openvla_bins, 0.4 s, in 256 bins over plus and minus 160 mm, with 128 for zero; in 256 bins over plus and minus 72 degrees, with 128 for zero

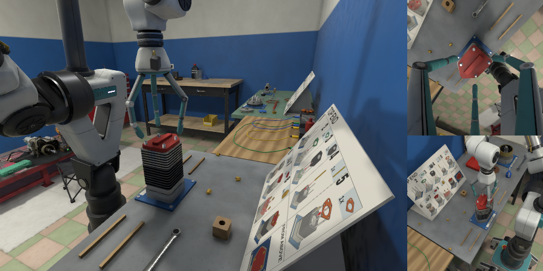R -119 -19 559, 2 93 36, -97 -6 22, 98, tips 0 -55 200, 48 28 200, -48 27 200. Camera 392, -2 -93 -36

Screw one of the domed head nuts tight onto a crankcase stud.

182 119 139 127 120 125 93 128 142 128 117 121 128 139 122 128
